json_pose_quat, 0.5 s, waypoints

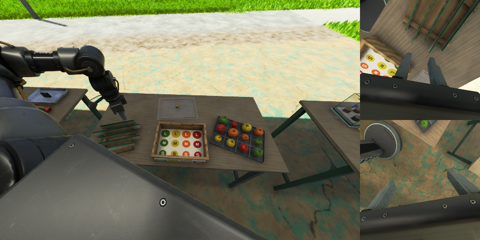R 461 -370 549, 0 0 -100, 91 -42 0, 110. L 354 485 234, 0 0 -100, 57 82 0, 36. Base. Head 26 52. Camera 118 33 720, 55 27 -79, 44 -90 0
{"right": {"position": [0.461, -0.370, 0.549], "rotation": [0.000, 0.842, 0.540, 0.000], "gripper": 0.110}, "left": {"position": [0.354, 0.485, 0.234], "rotation": [0.002, 0.297, 0.955, -0.001], "gripper": 0.036}, "base": [0.000, 0.000, 0.000], "head": [0.457, 0.907]}

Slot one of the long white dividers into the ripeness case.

{"left": {"position": [0.264, 0.555, 0.125], "rotation": [-0.002, 0.419, 0.908, -0.001]}}
